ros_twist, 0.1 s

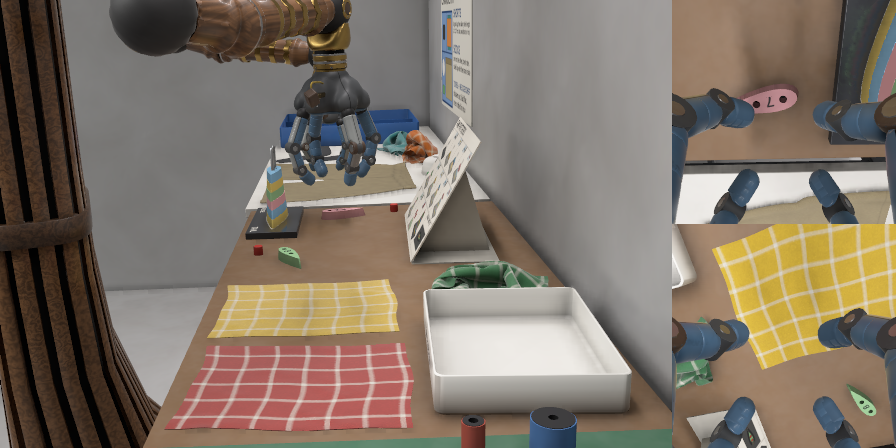R 420 -331 259, 0 0 -100, -17 99 0, 85, tips 0 -52 179, 51 0 179, 0 52 179, -52 0 179. L 607 318 156, -1 0 -100, -90 -43 1, 73, tips 0 46 179, 47 0 178, 0 -46 179, -47 0 179. Base. Camera 3 -1629 522, 29 92 -26, 95 -31 -4

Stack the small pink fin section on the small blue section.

right_twist: {linear: {x: 0.000, y: 0.000, z: 0.000}, angular: {x: 0.00, y: 0.00, z: 0.00}}
right_gripper: {position: 0.085}
right_thumb: {thumb_x: 0.000, thumb_y: 0.000, thumb_z: 0.000}
right_index: {index_x: 0.000, index_y: 0.000, index_z: 0.000}
right_middle: {middle_x: 0.000, middle_y: 0.000, middle_z: 0.000}
right_ring: {ring_x: 0.000, ring_y: 0.000, ring_z: 0.000}
left_twist: {linear: {x: 0.044, y: -0.007, z: -0.100}, angular: {x: -0.02, y: 0.00, z: 0.51}}
left_gripper: {position: 0.073}
left_thumb: {thumb_x: 0.000, thumb_y: 0.000, thumb_z: 0.000}
left_index: {index_x: 0.000, index_y: 0.000, index_z: 0.000}
left_middle: {middle_x: 0.000, middle_y: 0.000, middle_z: 0.000}
left_ring: {ring_x: 0.000, ring_y: 0.000, ring_z: 0.000}
cmd_vel: {linear: {x: 0.000, y: 0.000}, angular: {z: 0.00}}
